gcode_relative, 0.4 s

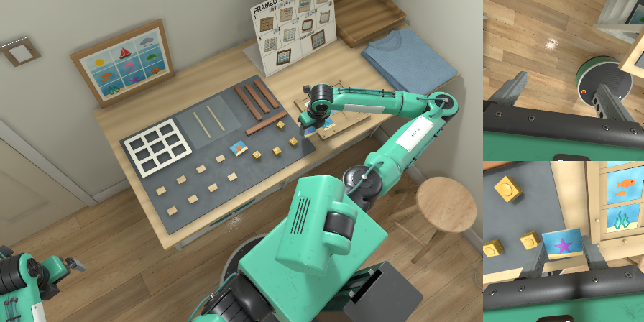R 364 -419 71, 0 -1 -100, -22 -97 1, 56. L 423 522 267, 0 0 -100, 0 -100 0, 110. Base. Camera 75 247 1188, 29 -30 -91, -67 -74 3

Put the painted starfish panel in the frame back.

T1 G91 G1 X-17.6 Y-94.0 Z0.0 A0.0 B0.0 C0.0 S53.6
T2 G91 G1 X-0.1 Y-0.3 Z0.1
